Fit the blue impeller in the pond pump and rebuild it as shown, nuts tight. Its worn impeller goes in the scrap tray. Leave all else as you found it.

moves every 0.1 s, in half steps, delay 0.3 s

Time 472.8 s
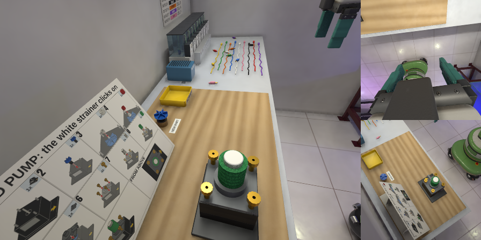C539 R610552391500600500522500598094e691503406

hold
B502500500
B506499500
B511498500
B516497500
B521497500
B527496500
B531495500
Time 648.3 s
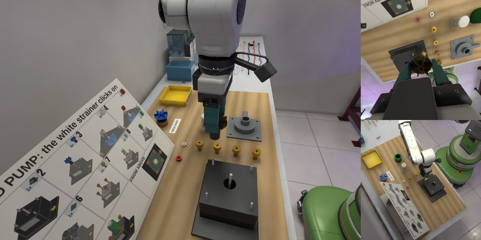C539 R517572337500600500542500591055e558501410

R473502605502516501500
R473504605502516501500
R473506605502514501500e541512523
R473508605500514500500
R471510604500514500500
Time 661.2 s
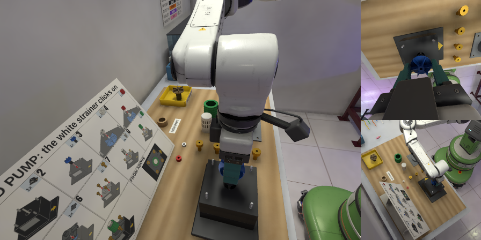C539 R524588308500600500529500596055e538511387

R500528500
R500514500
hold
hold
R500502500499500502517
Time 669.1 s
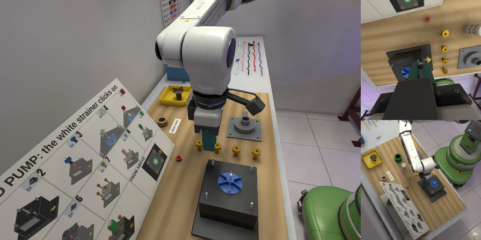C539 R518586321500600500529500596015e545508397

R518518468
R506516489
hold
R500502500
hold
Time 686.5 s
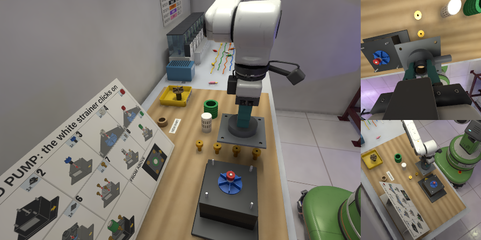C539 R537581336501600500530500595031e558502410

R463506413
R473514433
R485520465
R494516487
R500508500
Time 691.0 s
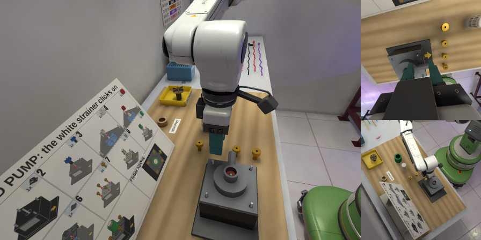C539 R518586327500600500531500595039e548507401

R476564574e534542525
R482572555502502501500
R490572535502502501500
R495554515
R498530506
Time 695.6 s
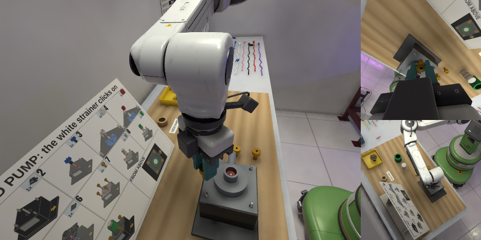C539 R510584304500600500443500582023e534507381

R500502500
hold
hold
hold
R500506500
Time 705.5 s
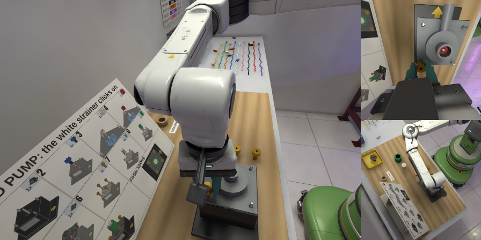C539 R510593300500600500599500484025e533516378

R498498499500614500500e502514501
R498498499500614500500
R498498499500616500500
R498500499500616500500
R498500499500614500500e504518501
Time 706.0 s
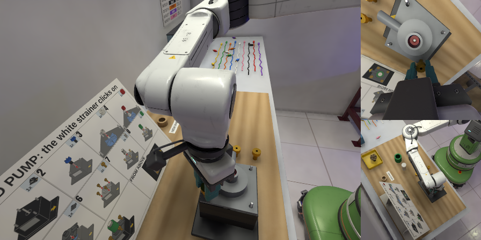C539 R510593300500600500537500407025e533519378

R499498502500614500500
R499498502500616500500
R499498502500616500500
R500498500500590500500
R500498500500546500500
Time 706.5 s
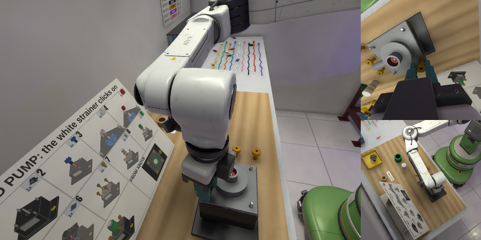C539 R510593300500600500438500421025e534523378

hold
hold
hold
R499498502500500500510
R499498502500500500508
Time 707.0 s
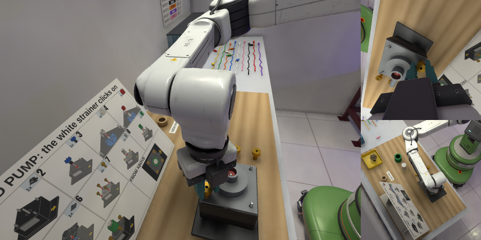C539 R510593300500600500407500463025e535525378

hold
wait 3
R501500498500474500500
R501500498500430500500
R500500500500398500500
R502500501500388500500
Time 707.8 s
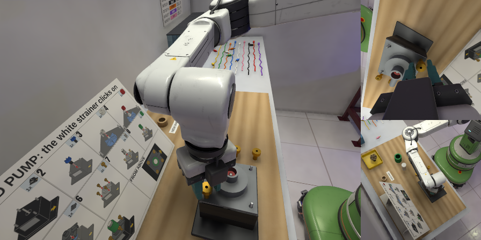C539 R510593300500600500408500461033e535525379

R500500500500386500500e498490499
R500498500500384500500
R500500500500384500500
R502500501500386500500
R500500500500386500500
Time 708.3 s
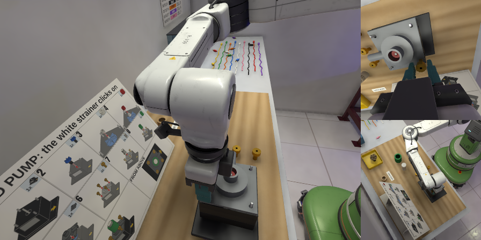C539 R510593300500600500486500401033e534521378

R500498500500386500500
R500498500500384500500
R502498501500384500500
R500500500500386500500
R501500498500386500500e499498497
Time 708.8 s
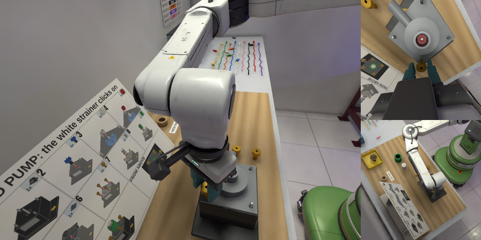C539 R510593300500600500572500430033e533518378

R500500500500386500500
R502498501500384500500
R500498500500384500500
R500500500501386498500
R500500500501386498500
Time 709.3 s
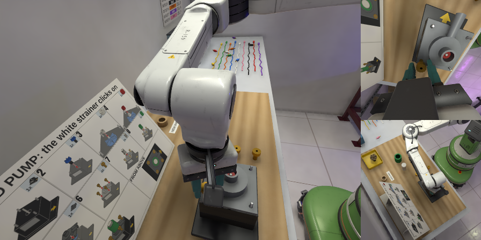C539 R510593300500600500593500537033e533515377

R500500500500386500500
R500498500500386500500
R500498500500384500500
R500498500500384500500
R502500501500386500500e500500500
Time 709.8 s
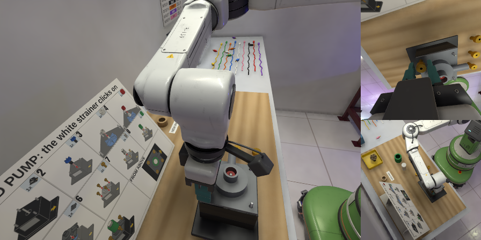C539 R510593300500600500525500597033e532513377

R500500500500410500500
R500500500500454500500
hold
hold
R500498500500500500479
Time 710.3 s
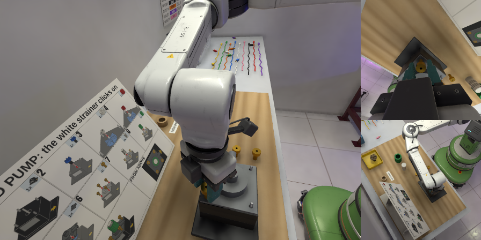C539 R510593300500600500438500578033e532512376

hold
hold
hold
hold
hold
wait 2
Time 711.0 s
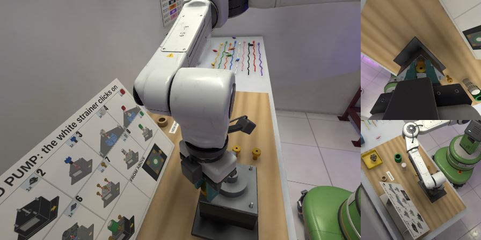C539 R510593300500600500437500578025e532512376

R500500500500526500500
R500500500500570500500
R500500500500602500500
R500500500500614500500
R500500500500614500500
R500500500500614500500e502512505
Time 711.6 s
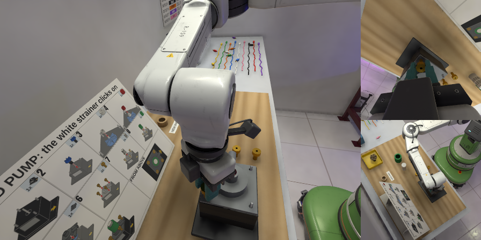C539 R510593300500600500465500594024e532512377

R500500500500616500500
R500500500500616500500
R500500500500614500500
R500500500500614500500
R500500500500616500500
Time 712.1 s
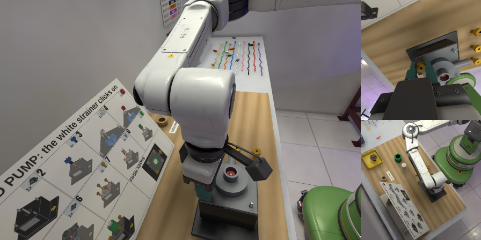C539 R510593300500600500555500584024e532514377

R500500500500616500500e503514503
R500500500500614500500
R500500500500614500500
R500500500500616500500
R500500500500616500500
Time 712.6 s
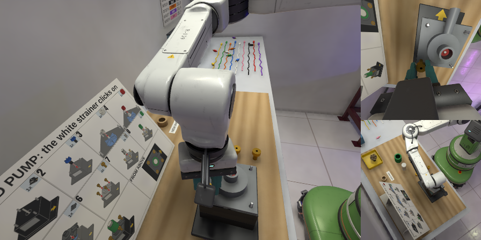C539 R510593300500600500599500484024e533517378

R500500500500614500500
R500500500500614500500
R500500500500616500500e504520501
R500500500500616500500
R500500500500614500500
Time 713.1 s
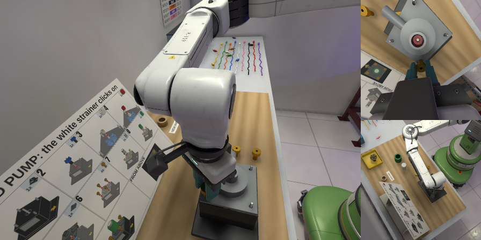C539 R510593300500600500546500411024e533519378

R500500500500614500500
R500500500500616500500
R500500500500616500500
R500500500500590500500
R499500502500546500500
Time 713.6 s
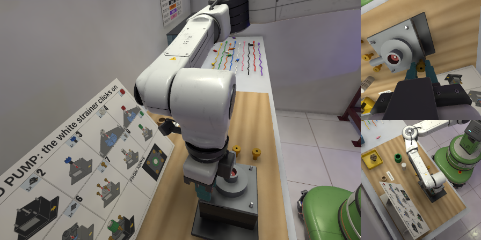C539 R510593300500600500447500415024e534523378

hold
hold
R500500500500498500510
R500500500500498500509
hold
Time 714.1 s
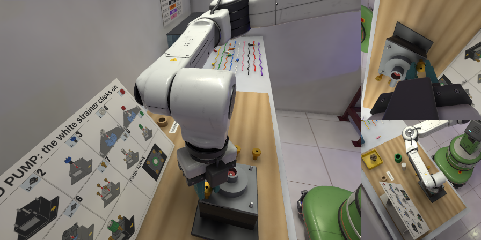C539 R510593300500600500407500463024e535525378

R499500502500500500500
hold
hold
R501500498500492500500
R501500498500454500500
R500498500500412500500
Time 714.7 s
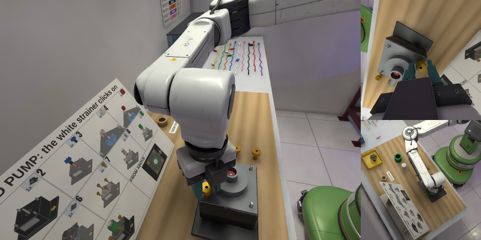C539 R510594301500600500407500463033e535525379

R500498500500390500500
R500500500500386500500
R500500500500384500500
R502498501500384500500e498492499
R503498499500386500500
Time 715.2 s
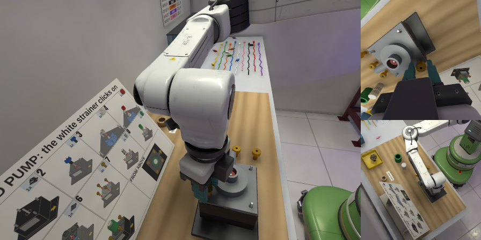C539 R510594300500600500456500410033e534522378

R500500500500386500500
R500500500500384500500
R500500500500384500500
R501498498500386500500
R500498500500386500500
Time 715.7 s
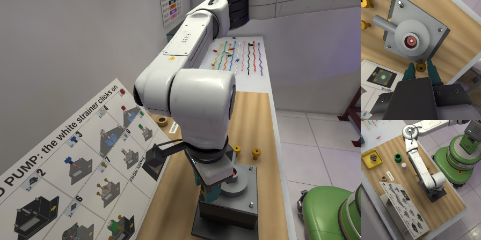C539 R510594300500600500556500417033e533519378

R500498500500386500500
R500500500498386499500
R502500501500384500500
R501500503500384500500
R500498500500386500500
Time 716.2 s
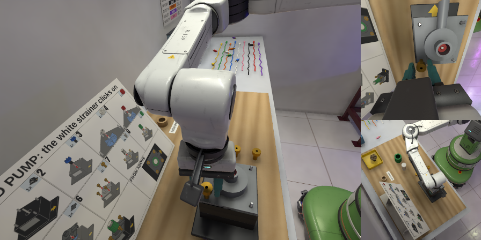C539 R510594300500600500600500506033e532515377

R500500500500386500500e500500500
R500500500500384500500
R500500500501384498500
R500498500502386501500
R501500498500386500500
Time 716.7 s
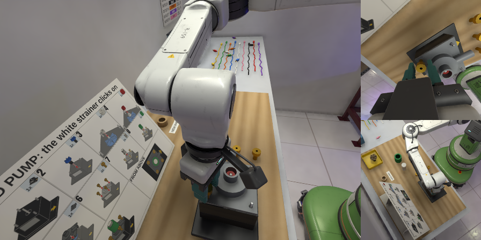C539 R510594300500600500544500590033e532514377

R500498500500386500500
R500498500500394500500
R500498500500432500500
R500500500500472500500
hold
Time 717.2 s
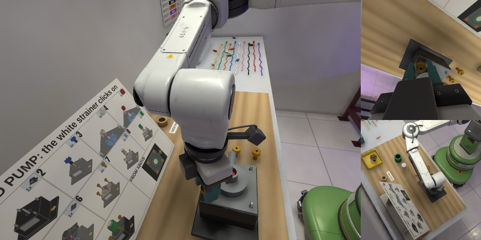C539 R510593300500600500447500585033e532512376

R502500501500500500478
hold
hold
hold
hold
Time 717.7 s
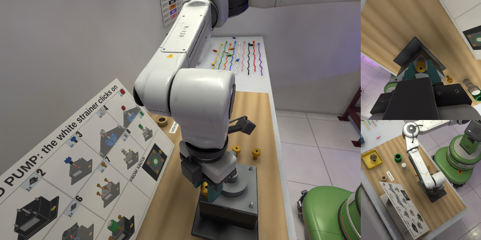C539 R510594300500600500437500578031e532511376

hold
R500500500500508500500
R500500500500546500500
R500500500500588500500
R500500500500610500500
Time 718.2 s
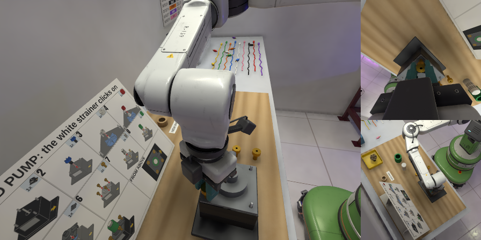C539 R510594300500600500439500579023e532511376

R500500500500614500500e502512505
R500500500500616500500
R500500500500616500500
R500500500500616500500
R500500500500614500500
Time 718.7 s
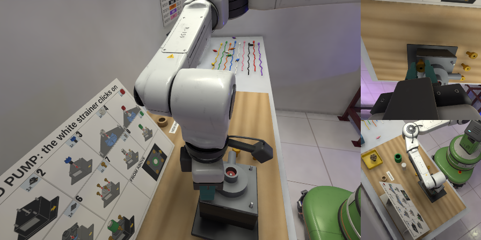C539 R510594300500600500516500599023e532513377

R500500500500614500500
R500500500500616500500
R500500500500616500500e503516503
R500500500500614500500
R500500500500614500500
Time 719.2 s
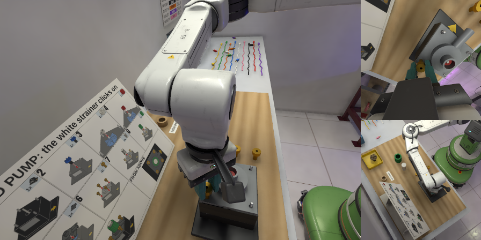C539 R510594300500600500593500536023e532514377

R500500500500616500500
R500500500500616500500
R500500500500614500500
R500500500500614500500
R500500500500616500500
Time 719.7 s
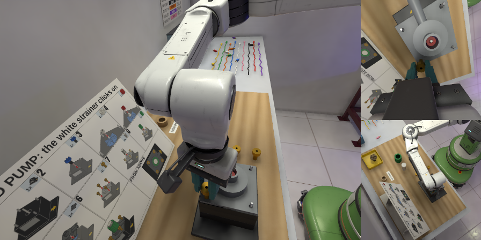C539 R510594300500600500571500429023e533518378

R500500500500616500500e504520501
R500500500500614500500
R500500500500614500500
R500500500500612500500
R500500500500594500500
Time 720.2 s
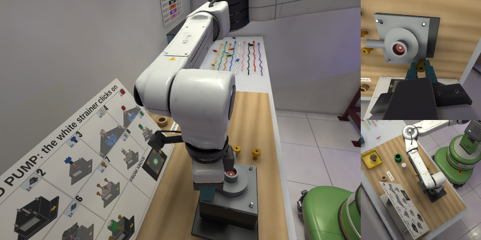C539 R510594300500600500475500403023e534522378

R500500500500570500500
R500500500500540500500
R500500500500518500500
hold
hold
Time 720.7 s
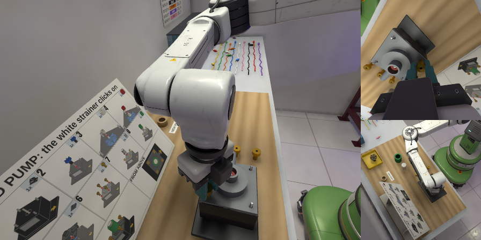C539 R510594300500600500420500440024e534524378

R500500500500504500515
hold
hold
hold
hold
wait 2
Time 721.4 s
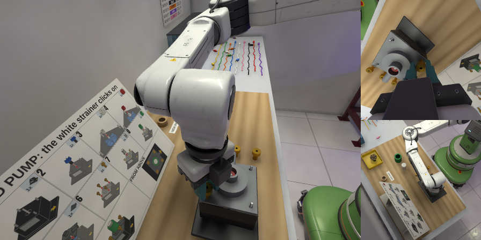C539 R510594300500600500418500443035e534524378

hold
R500476500
R503456503500496500500
R517450517500474500500
R535460532500448500500
R554474551500426500500
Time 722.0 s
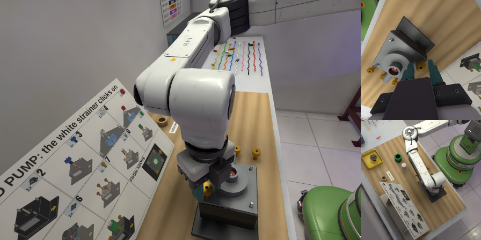C539 R510591300500600500417500444039e534522379

R570486565500414500500
R576500572500410500500
R576508572500408500500
R576516572501408498500e560494570
R575522569501408498500e563498567
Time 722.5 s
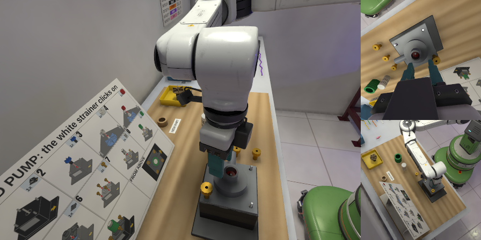C539 R522583312500600500461500408039e543515394

R571532568501408498500
R570540565500408500500
R565554562500408500500
R557564554500408500500
R542572538501414498500
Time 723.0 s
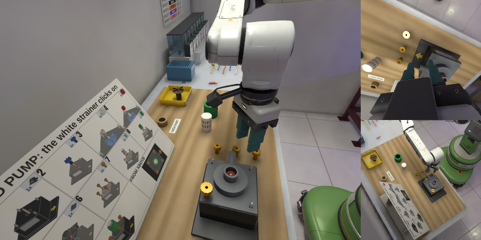C539 R542590330500600500543500410039e560514411

R525574524500424500500
R511556510500454500500
R503530503
R500510500500498500500
hold
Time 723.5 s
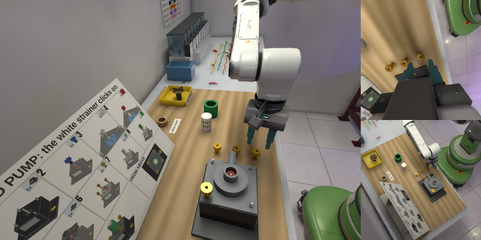C539 R553607341500600500593500463039e566516416

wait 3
R500500500
hold
hold
R500512500
R500524500
R500530500
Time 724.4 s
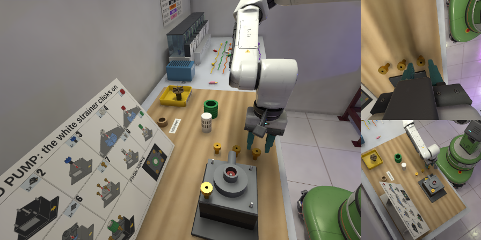C539 R553610341500600500594500465039e566517416

R502528501
R500518500
R500506500
hold
R502498501500500500473
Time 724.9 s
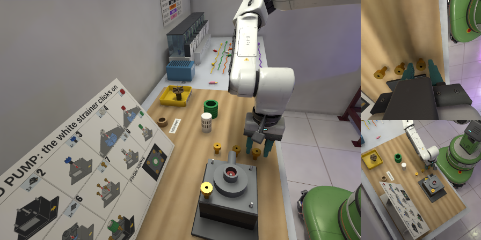C539 R553616341500600500594500465039e566522415

hold
R500500500
hold
hold
hold
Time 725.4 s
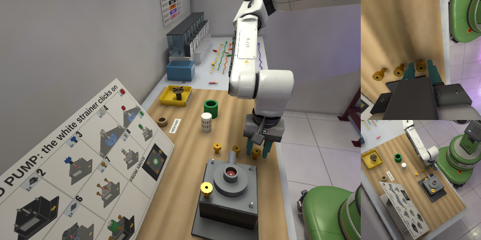C539 R553616341500600500594500465026e566522415

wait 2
R500492500
R501484498500494500500
R499468497500462500500
R498454495500428500500
R495446490500406500500
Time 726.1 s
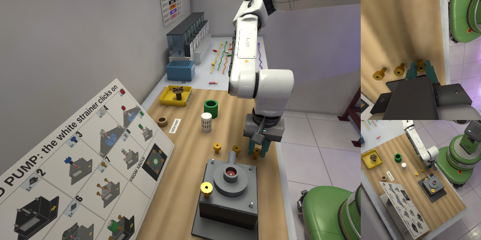C539 R553615341500600500594500467025e566520415

R491444484500398500500
R487446478500396500500
R486448474500394500500
R484452469501394498500
R482454466501396498500
